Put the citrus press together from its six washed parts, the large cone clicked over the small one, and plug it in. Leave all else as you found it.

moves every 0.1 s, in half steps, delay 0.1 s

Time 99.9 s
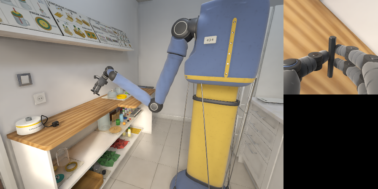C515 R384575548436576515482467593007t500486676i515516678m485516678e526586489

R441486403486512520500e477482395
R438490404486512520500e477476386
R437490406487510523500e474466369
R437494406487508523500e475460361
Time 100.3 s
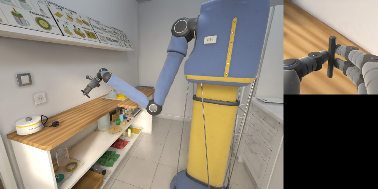C515 R369573527427567514495475597007t500486676i515516678m485515678e522581467

R437496408487508523500e479456372
R435496407487506523500
R433498406487504523500
R431500405488504521500
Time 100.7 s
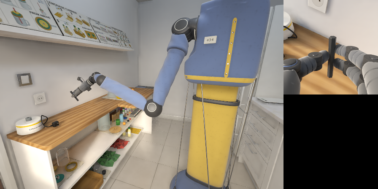C515 R354572507418556511502484599007t500486676i515516678m485515678e518572443

R430500407490504522500
R429502409489502524500
R429504409491500525500
R429504409492498523500
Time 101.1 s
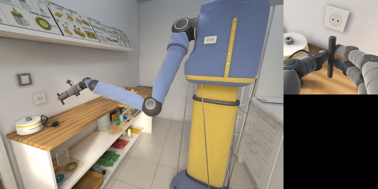C515 R338573487410543509506492599007t500486676i515516678m485515678e515565430

R428504408492498523500
R425504409492498523500
R427508410494496524500
R432506417495496522500
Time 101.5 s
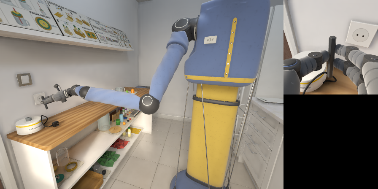C515 R321574467405529506506498600007t500486676i515516678m485515678e509559426

R440506424496496518500
R454504442498496514500
R468502459499498513500
R485498480
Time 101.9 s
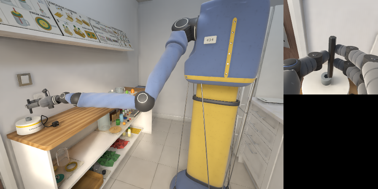C515 R310575454402519504505501600007t500486676i515516678m485515678e503556427

hold
R504496502500498500500
hold
R502500501
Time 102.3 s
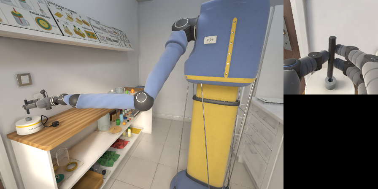C515 R310575453402518504504501600007t500486676i515516678m485515678e503556427

R495510502500502500500
R489520504500504500500
R489522504
R496520505500502500500
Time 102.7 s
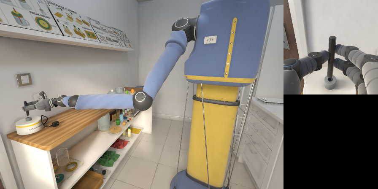C515 R307579453402518505506501600007t500486676i515516678m485515678e501555429

R501508503t500516493i500482492
hold
hold
hold
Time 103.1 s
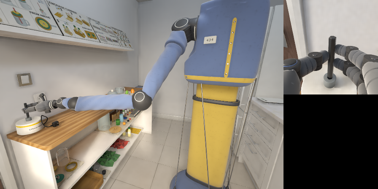C515 R307581454402518506506501600007t500486676i515515678m485515678e500556429

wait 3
R504494502
hold
hold
R504496502
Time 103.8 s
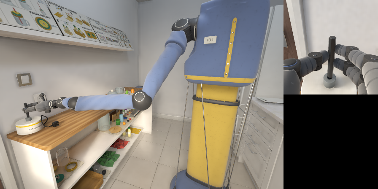C515 R307581454402518506506501600007t500486676i515515678m485515678e500556429

hold
R502498501
R502502501
R502506501500498500500
R504508500
R504508500
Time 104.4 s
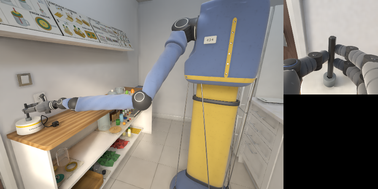C515 R307583454402518505506501600007t500486676i515515678m485515678e500556431

R504512500
R502514501
R502516501
R502512501
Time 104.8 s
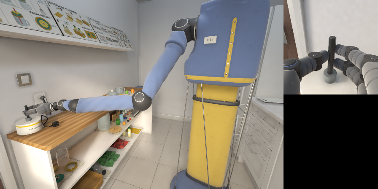C515 R307586454402518505505501600007t500486676i515515678m485515678e500557432

hold
hold
R504500502500500500500t500512495i500487495m500488495
R504498502t500504499i500495499m500496499
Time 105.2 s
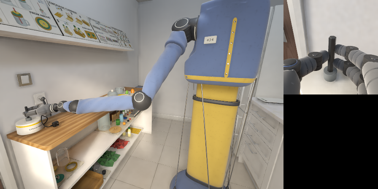C515 R307587454402518505505501600007t500486676i515515678m485515678e500557432

R504496502t500499500i500501500m500501500
R508492501t500498500i500502500m500502500
R530488501t500497499i500503499m500503499
R556484501t500496500i500504500m500504500
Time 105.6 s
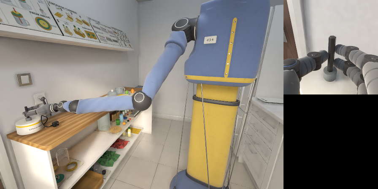C515 R308587454402518505505501600012t500483677i515518679m485517678e502558431

R571482513t500487500i500511500m500512500
R572482530t500480500i500519500m500519500
R562486561498506499500t500475500i500524500m500525500
R553492592498512495500t500473500i500527500m500528500e521508497
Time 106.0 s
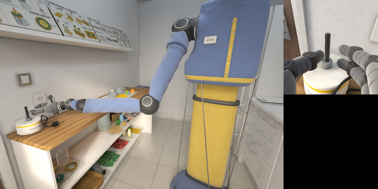C515 R322584458402519505506501600040t500468677i515531678m485531678e515563428

R547494614496516494500t500473500i500528500m500529500
R548494623494516493500t500473500i500528499m500529500
R550494628497514492500t500474500i500528499m500528500
R551492629497514492500t500473500i500523500m500522501
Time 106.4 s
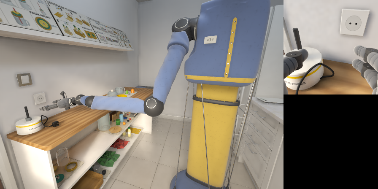C515 R332584482404524514516504599108t500435677i515564679m485565678e518566429

R551494629497514492500t500482500i500519500m500518500
R551494631496516494500t500490500
R551494631496516494500t500496499
R550494626497514492500e483508527
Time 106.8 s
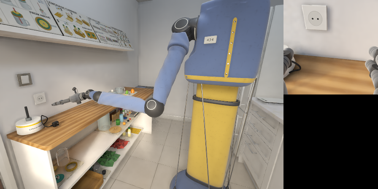C515 R342584510407529523526505596152t500412677i515587678m485588679e519569435

R550494626495514491500e480506530
R550492626495516491500
R550492628497516492500
R551494629497514492500
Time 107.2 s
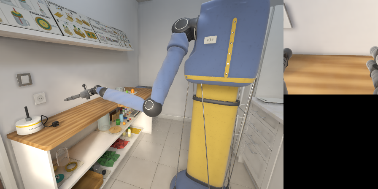C515 R353583537412536532536506593152t500411676i515588678m485588678e515571442

R550494626497514492500
R550494628497514492500
R550494626495514491500
R551492629494516493500
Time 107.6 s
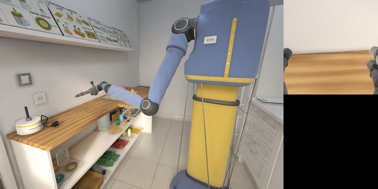C515 R363583565418541539545506589152t500411676i515588678m485588678e511573453

R550494626496516494500
R551494629497514492500
R550492628497514492500
R549492630497514492500
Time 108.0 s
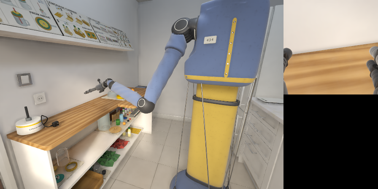C515 R373583592424547546554506584152t500411676i515588678m485588678e506574467

R550496626495514491500
R550494626495514491500
R550492628497516492500
R550492628497516492500
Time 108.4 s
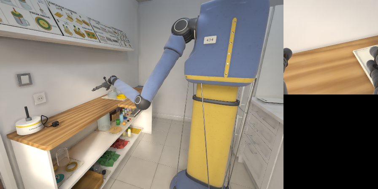C515 R383583619432552551563505578152t500411676i515588678m485588679e500574483

R550494628495514491500e484494603
R549494625495514491500e489492607
R550494626495518491500e491488612
R547494624494520489500e494484616
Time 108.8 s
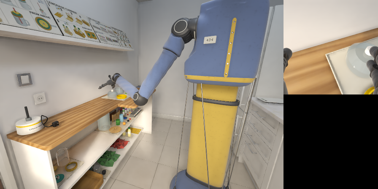C515 R394582647441557556571504571152t500411676i515588678m485588679e498572504

R546496626492522488500e494478625
R546498622492522488500
R546500617493520490500
R544502616493518492500
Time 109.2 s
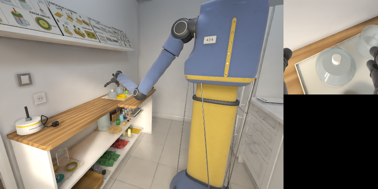C515 R404583674455565561581501559152t500411676i515588678m485588679e496567527

R542506611492518494500
R542506611492518494500e491450608
R542512611489522495500e492440615
R539514608487526494500
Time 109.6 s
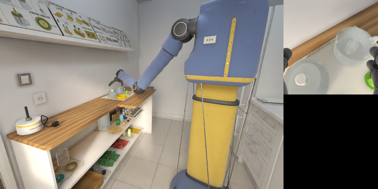C515 R413586698466570562588501548152t500411676i515588678m485588679e495557548

R529514586488524492500
R523510561490518493500
R514504528495510496500
R505498504498504499500
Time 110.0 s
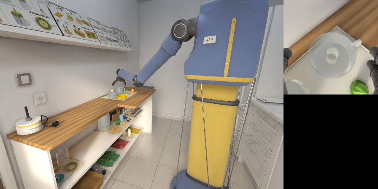C515 R420589716478576561594500534152t500411676i515588678m485588679e493546563

hold
hold
hold
hold
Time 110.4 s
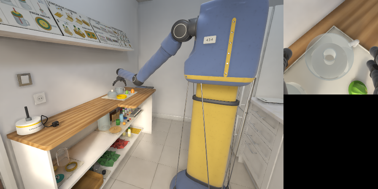C515 R420589716479577561594500533152t500411676i515588678m485588679e493546563

hold
R502498496
hold
hold
